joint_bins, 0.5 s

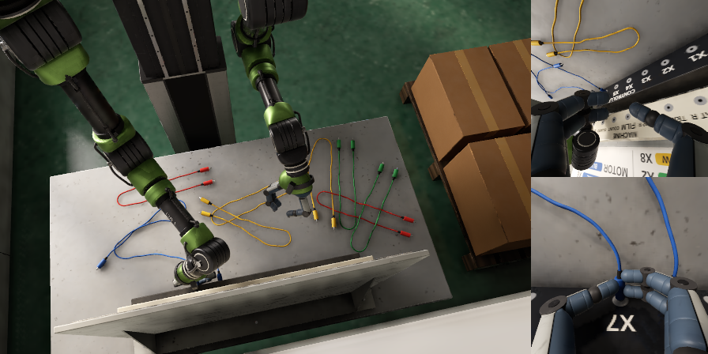R joints -30 10 73 -37 -98 -67, 473 -75 886, 2 0 -100, -12 99 0, 3, tips 0 -9 127, 12 11 130, -12 11 132. L joints 5 -35 137 -8 -52 -126, 370 201 1062, 38 -37 -85, 71 71 0, 24, tips 0 21 129, 12 -20 131, -12 -20 131. Torso joints 807. Base. Camera 694 88 2153, -37 8 -93, 19 98 0

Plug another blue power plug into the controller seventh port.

128 129 128 128 127 128 0 128 129 128 128 128 128 128 128 128 128 128 128 128 128 128 48 128 128 128 128 128 128 128 128 128 128 128 128 128
